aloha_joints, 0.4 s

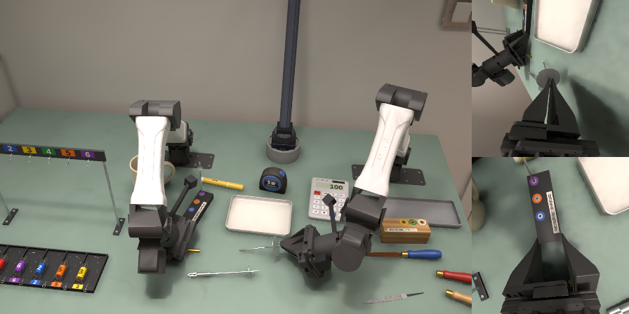R joints 6 43 85 84 78 18, 320 -226 14, -55 15 -82, 28 96 -1, 39. L joints 20 30 105 19 35 28, 382 20 43, -5 -85 -52, 7 52 -85, 4. Camera 1100 -8 891, -76 -9 -64, -12 99 0
[0.355, 0.530, 1.836, 0.333, 0.614, 0.487, 0.05, 0.096, 0.754, 1.490, 1.469, 1.366, 0.320, 0.53]

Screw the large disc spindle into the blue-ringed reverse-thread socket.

[0.355, 0.530, 1.834, 0.329, 0.601, 0.488, 0.00, 0.096, 0.754, 1.490, 1.469, 1.366, 0.320, 0.39]
